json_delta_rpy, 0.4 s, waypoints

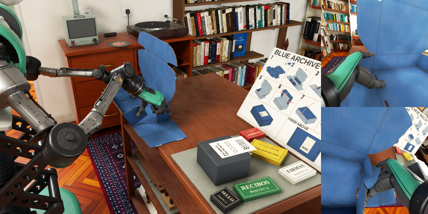R 552 -157 784, 5 15 -99, 95 -32 0, 75, tips 18 -16 120, 15 106 124, 6 44 74, -10 40 66, -21 39 60. L 602 117 757, 32 -73 -61, -92 -8 -39, 73, tips 24 -6 125, 22 -95 125, 4 -92 125, -12 -88 121, -28 -90 109. Base. Camera 188 -1024 1298, 37 81 -46, 91 -42 -2

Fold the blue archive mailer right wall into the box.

{"right": {"position": {"x": -14.2, "y": -48.0, "z": 4.4}, "rotation": {"roll": 6.9, "pitch": -6.1, "yaw": 11.9}, "grip": 0.68, "thumb": {"thumb_x": -3.0, "thumb_y": 8.8, "thumb_z": 4.9}, "index": {"index_x": 0.0, "index_y": -3.0, "index_z": 1.0}, "middle": {"middle_x": 0.0, "middle_y": 0.0, "middle_z": -1.0}, "ring": {"ring_x": 0.0, "ring_y": 0.0, "ring_z": -1.0}, "little": {"little_x": 0.0, "little_y": 0.0, "little_z": -1.0}}, "left": {"position": {"x": -0.6, "y": -1.7, "z": -8.6}, "rotation": {"roll": 0.4, "pitch": 0.0, "yaw": 0.1}, "grip": 0.79, "thumb": {"thumb_x": -9.0, "thumb_y": 4.6, "thumb_z": -0.4}, "index": {"index_x": -0.6, "index_y": 2.1, "index_z": 0.8}, "middle": {"middle_x": 0.0, "middle_y": -0.2, "middle_z": 0.0}, "ring": {"ring_x": 0.2, "ring_y": 0.3, "ring_z": 0.0}, "little": {"little_x": 0.1, "little_y": -0.1, "little_z": 0.5}}, "base": {"forward": 0.0, "left": -0.1, "turn_left": 0.0}}
